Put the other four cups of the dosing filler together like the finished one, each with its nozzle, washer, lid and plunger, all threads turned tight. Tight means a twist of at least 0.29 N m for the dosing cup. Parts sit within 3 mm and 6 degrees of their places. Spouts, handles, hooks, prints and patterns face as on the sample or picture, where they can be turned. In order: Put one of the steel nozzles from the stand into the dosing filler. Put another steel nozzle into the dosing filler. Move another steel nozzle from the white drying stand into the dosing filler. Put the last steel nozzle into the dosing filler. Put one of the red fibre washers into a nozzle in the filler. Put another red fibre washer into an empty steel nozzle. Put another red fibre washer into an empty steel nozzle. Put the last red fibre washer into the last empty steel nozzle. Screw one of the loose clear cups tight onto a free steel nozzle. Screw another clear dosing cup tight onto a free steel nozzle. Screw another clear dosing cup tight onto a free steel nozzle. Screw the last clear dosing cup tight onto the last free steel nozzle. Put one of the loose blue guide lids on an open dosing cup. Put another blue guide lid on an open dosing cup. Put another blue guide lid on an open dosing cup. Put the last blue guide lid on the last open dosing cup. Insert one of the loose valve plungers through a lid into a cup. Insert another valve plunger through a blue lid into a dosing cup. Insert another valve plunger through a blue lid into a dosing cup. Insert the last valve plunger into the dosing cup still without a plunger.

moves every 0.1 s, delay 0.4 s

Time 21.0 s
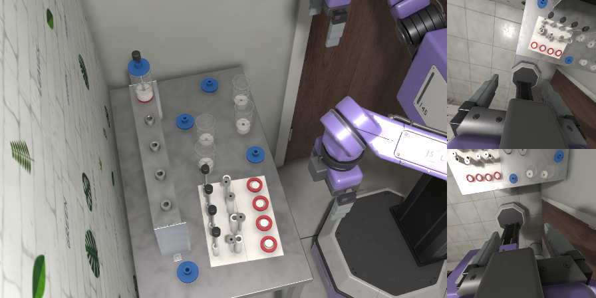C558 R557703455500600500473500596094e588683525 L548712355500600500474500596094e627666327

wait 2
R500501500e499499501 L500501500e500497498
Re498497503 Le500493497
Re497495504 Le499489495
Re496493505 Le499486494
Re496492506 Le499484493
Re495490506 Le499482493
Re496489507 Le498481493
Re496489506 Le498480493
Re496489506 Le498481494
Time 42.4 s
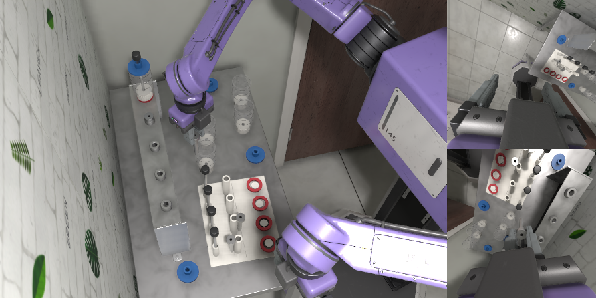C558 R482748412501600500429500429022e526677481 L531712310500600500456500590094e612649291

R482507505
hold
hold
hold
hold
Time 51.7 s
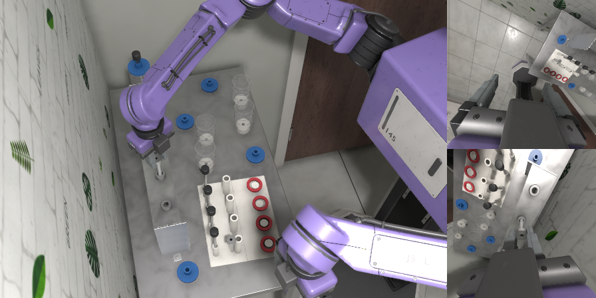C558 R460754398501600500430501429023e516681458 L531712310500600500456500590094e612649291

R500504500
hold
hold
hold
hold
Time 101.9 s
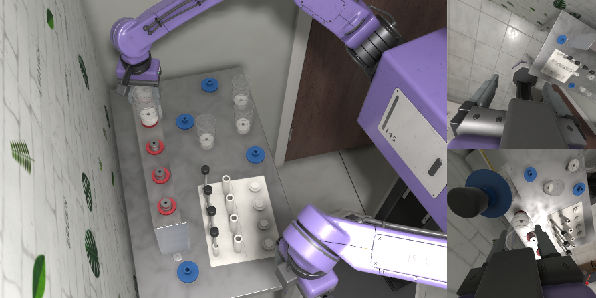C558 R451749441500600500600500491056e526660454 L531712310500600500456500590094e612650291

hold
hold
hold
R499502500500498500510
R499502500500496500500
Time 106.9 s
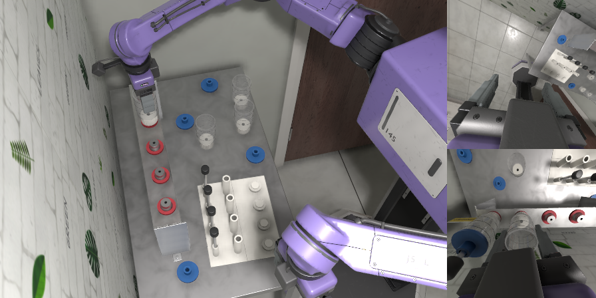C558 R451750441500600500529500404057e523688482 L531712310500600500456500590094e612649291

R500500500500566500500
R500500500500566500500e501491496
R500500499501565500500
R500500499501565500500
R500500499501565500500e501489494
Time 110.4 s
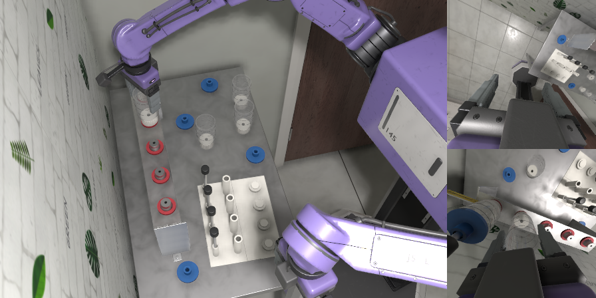C558 R450750441499600500572500430066e526659449 L531712310500600500456500590094e612649291

R500500500500436500500
R499500500500433500500
R500500500500432500500e498510524
R500500500500433499500
R501500500500433499500
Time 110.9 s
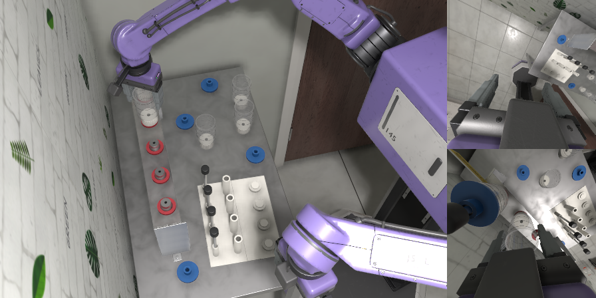C558 R451750441500600500594500467066e526660453 L531712310500600500456500590094e612649291

R500500500500433500500e498514522
R500500500500432500500
R500500500499432500500
R500500501500433500500
R501500501500433500500e498515518
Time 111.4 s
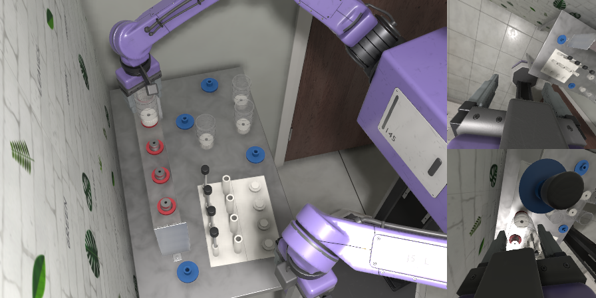C558 R450750441500600501571499570066e525664462 L531712310500600500456500590094e612649291

R500500500500433500500
R500500500500432499500
R500500500500433500500e498516513
R500500500500433500500
R501500500500433500500
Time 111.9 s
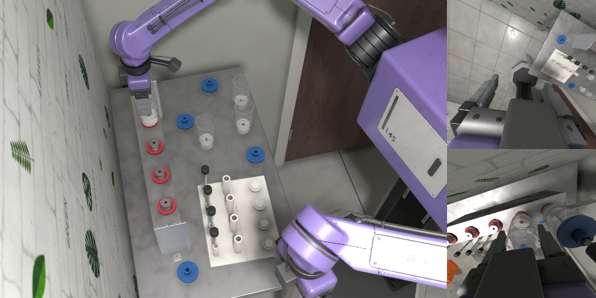C558 R451750441500600500477500597066e525670471 L531712310500600500456500590094e612650291

R500500500500432500500
R500500500500432500500e499514509
R500500500500432500500
R500500500500433500500
R500500500500433500500
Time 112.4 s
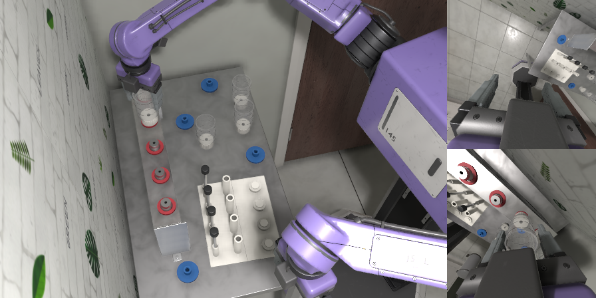C558 R450750441500600500405500532066e524676476 L531712310500600500456500590094e612649291

R500500500500433500500e499513506
R500499500500432500500
R500500500500432500500
R500500500500432500500
R501500500500433500500
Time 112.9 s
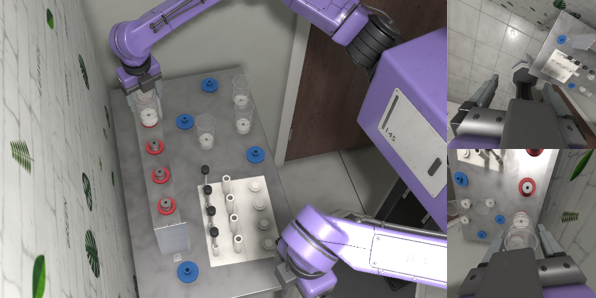C558 R450751441500600500417500444066e524681479 L531712310500600500456500590094e612649291

R501499500500435500500e499510504
R501500500500444500500
R500500500500457499487
R500500500500475500500
R499500500500491500500
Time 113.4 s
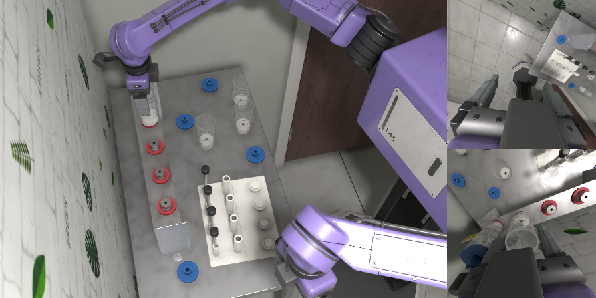C558 R450750441500600500504500400066e523686481 L531712310500600500456500590094e612649291

R499500500500509500500
R499500500500523500500
R499500500500540500500
R499500500500553500500
R499500500500562500500e501494498
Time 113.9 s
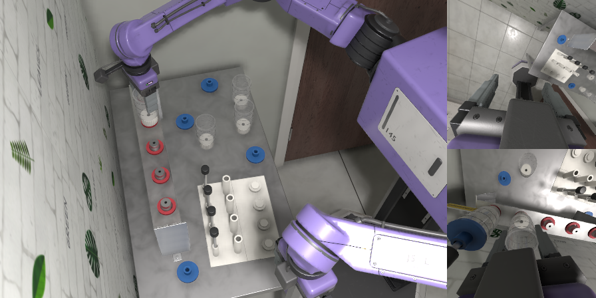C558 R451750441500600500558500418056e523688482 L531712310500600500456500590094e612649291

R499500500500565500500
R499500500500565500500
R499500500500565500500
R499500500500565500500
R499500500500565500500e501491496
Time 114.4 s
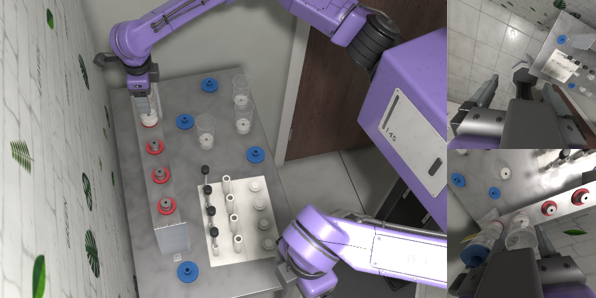C558 R451750441500600500495500400056e523686481 L531712310500600500456500590094e612649291

R499500500501565500500
R499500500501565500500
R499500500501565500500e501489494
R499500500501565500500
R499500500500566500500
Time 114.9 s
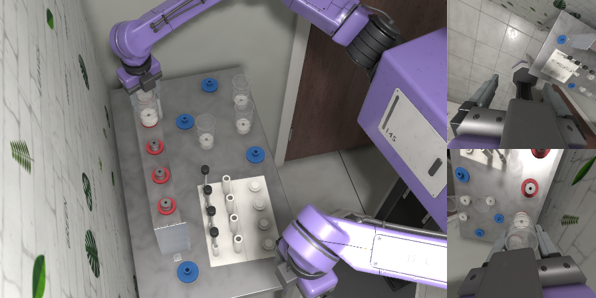C558 R451751441500600500415500447056e524682480 L531712310500600500456500590094e612649291

R499500500500565500500
R499500500500558500500
R499500500501545500500e501492493
R499499500500529500500
hold
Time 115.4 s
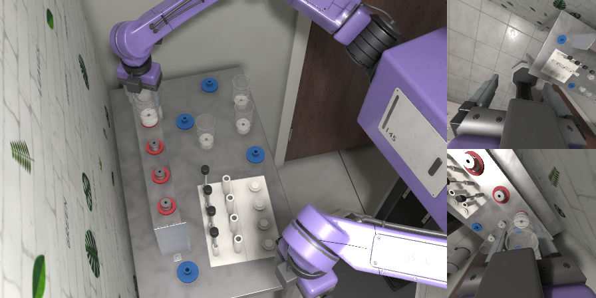C558 R451751441500600500407500536057e524678477 L531712310500600500456500590094e612649291

hold
hold
hold
R499500500500502500510
hold
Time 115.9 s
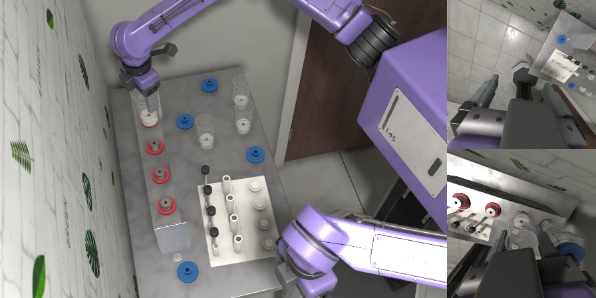C558 R451751441500600500435500576056e524674475 L531712310500600500456500590094e612649291

hold
hold
R501496500
R501489500
R500476500
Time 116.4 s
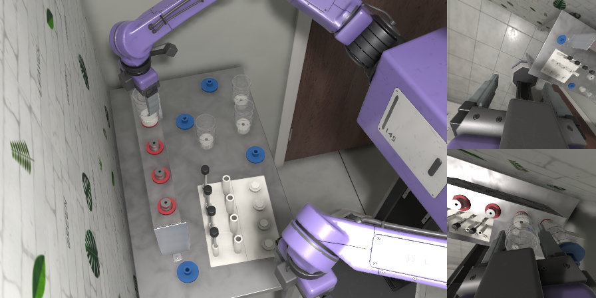C558 R450751441500600500436500577066e524674475 L531712310500600500456500590094e612649291

R500460500
R500446499
R501437499
R500433499500500500503e508481492
R500431500e506482489
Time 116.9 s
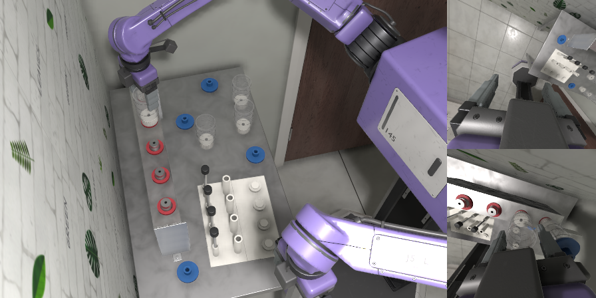C558 R450746441500600500437500577066e525673475 L531712310500600500456500590094e612649291

R500432500e505483485
R500434501e504483481
R501442500e502486481
R503455500e502489485
R507477501501499500500e504493498
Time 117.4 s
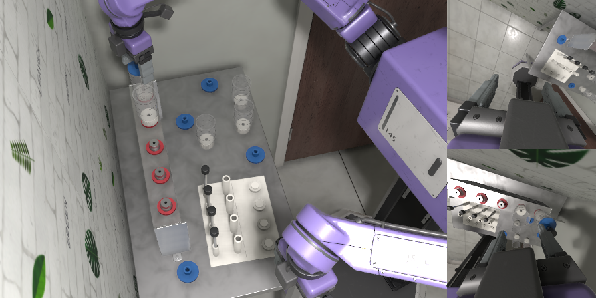C558 R450718441500600500437500577069e528665472 L531712310500600500456500590094e612649291

R511502504501497500500
R517526507500496500500
R522545509500494499500
R526556509499493499500
R528561508500492500500e511523543
